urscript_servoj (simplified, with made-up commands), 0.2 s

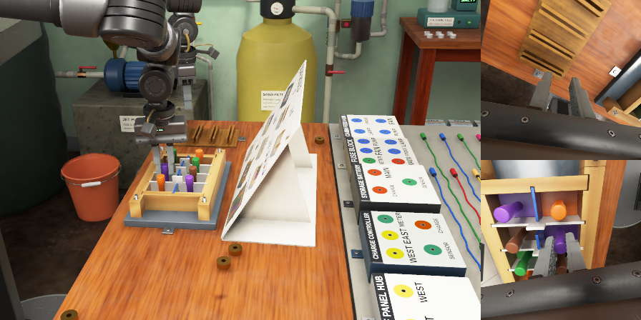R joints 85 6 -117 99 -64 -9 88, 440 -62 80, 0 0 -100, -100 -8 0, 16. L joints 94 33 -122 109 -61 -6 -6, 471 250 121, 0 0 -100, 18 -98 0, 27. Torso joints 829. Base. Camera 603 -1092 624, 1 89 -45, 100 -2 -2
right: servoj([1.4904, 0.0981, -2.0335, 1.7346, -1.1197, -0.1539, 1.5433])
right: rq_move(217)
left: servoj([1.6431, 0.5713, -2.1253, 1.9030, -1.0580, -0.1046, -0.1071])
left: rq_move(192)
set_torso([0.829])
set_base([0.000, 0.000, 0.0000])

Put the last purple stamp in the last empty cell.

right: servoj([1.4762, 0.0960, -2.0394, 1.7210, -1.1118, -0.1648, 1.5318])
right: rq_move(239)
